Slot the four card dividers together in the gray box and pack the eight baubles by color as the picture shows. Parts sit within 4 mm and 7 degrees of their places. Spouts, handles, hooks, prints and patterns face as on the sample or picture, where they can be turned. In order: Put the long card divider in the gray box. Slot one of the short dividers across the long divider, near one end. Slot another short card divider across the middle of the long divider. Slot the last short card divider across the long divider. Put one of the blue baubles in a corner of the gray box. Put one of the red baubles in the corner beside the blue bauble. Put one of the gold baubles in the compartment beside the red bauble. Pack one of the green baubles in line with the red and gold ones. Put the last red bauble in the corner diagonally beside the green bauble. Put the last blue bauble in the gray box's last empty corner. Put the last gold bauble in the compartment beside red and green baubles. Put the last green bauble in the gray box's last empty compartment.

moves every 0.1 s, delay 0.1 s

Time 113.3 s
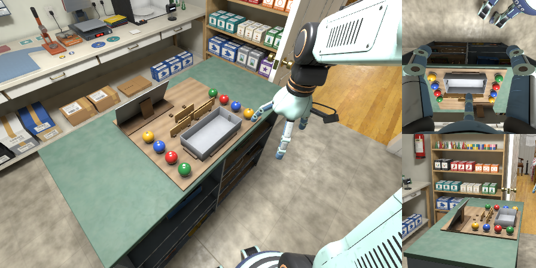C549 R561602338500600501404500471142t500418647i571541647m429541647e551507258

hold
B501499502
B503495506
B505490513
B508484520
B510479526
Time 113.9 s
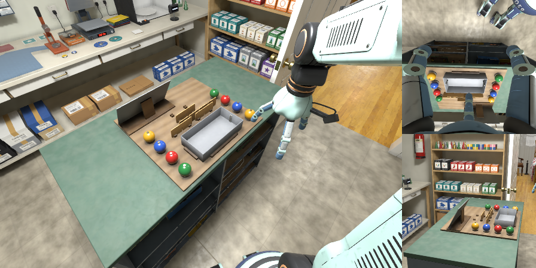C549 R561602339500600501404500471142t500418647i571541647m429541647e552507259

B513476531
B515473535
B517469539
B518467542
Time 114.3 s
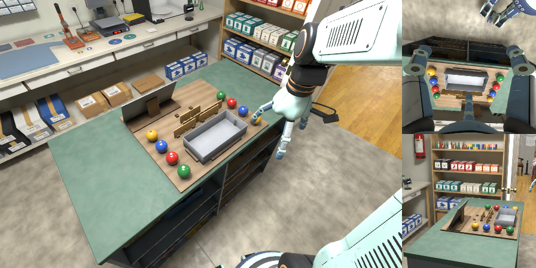C549 R561602339500600501404500471142t500418647i571541647m429541647e551507258

B519465546
B520464547
B520464547
B520464546
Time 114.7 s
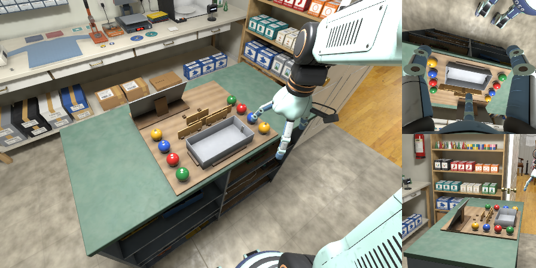C549 R561602338500600501404500471142t500418647i571541647m429541647e551507258

B519466545
B518468542
B516470539
B514473535
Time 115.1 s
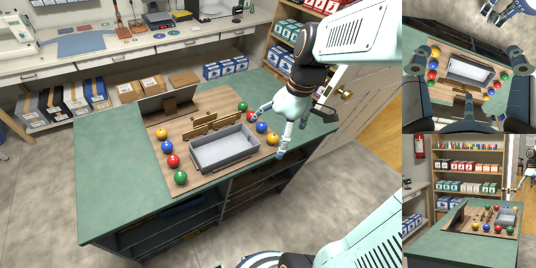C549 R561602339500600501404500471142t500418647i571541647m429541647e552507259

B512477529
B510481524
B508486518
B505491512
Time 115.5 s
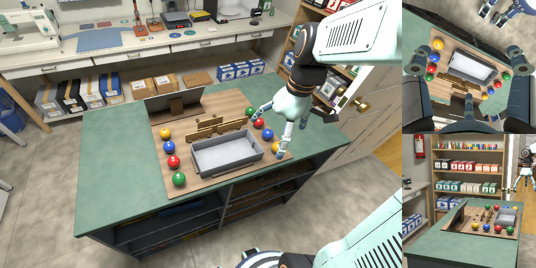C549 R561602338500600501404500471142t500418647i571541647m429541647e551507258

B502496506
hold
hold
hold
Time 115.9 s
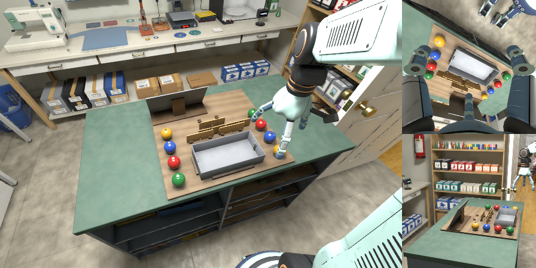C549 R561602339500600501404500471142t500418647i571541647m429541647e551507258

hold
R496500506500506501500t500503500i497498500m503498500
R491499511501513502500t500512500i490494500m510494500
R486498518502520503500i490494500m510494500
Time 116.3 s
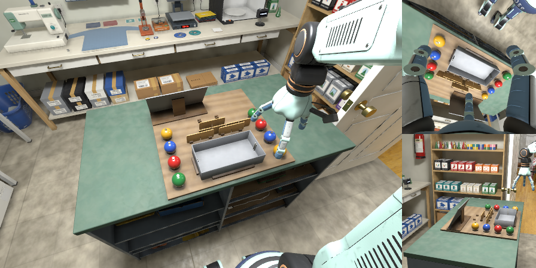C549 R560602340499600501403499477142t500420647i568539647m432539647e551507260

R482497524502527504500t500510499i491495499m509495499
R478497529502533505500t500506500i491495500m509495500
R475497532502536506500t500505500i490495500m510495500
R475497533501536507500t500505500i490494500m510494500
